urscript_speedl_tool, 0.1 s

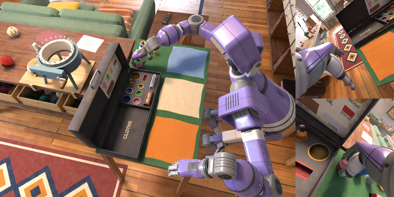R -107 1066 952, 0 100 0, -97 0 23, 31, tips 15 22 124, 24 67 125, 6 68 125, -10 40 61. L 117 888 218, 0 100 0, 98 0 -18, 96, tips 15 12 123, 21 -106 124, 4 -106 125, -13 -107 122. Base. Camera 1096, -4 84 54, 100 4 0

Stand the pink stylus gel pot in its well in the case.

speedl(in_tool([-0.002, -0.002, -0.027, 0.00, 0.00, 0.00]), a=5) # right
rq_move(212) # right
set_thumb([0.000, 0.000, 0.000]) # right
set_index([0.000, 0.000, 0.000]) # right
set_middle([0.000, 0.000, 0.000]) # right
set_ring([0.000, 0.010, -0.016]) # right
speedl(in_tool([0.000, 0.000, 0.000, 0.00, 0.00, 0.00]), a=5) # left
rq_move(0) # left
set_thumb([0.000, 0.000, 0.000]) # left
set_index([0.000, 0.000, 0.000]) # left
set_middle([0.000, 0.000, 0.000]) # left
set_ring([0.000, 0.000, 0.000]) # left
set_base([0.000, 0.000, 0.00])
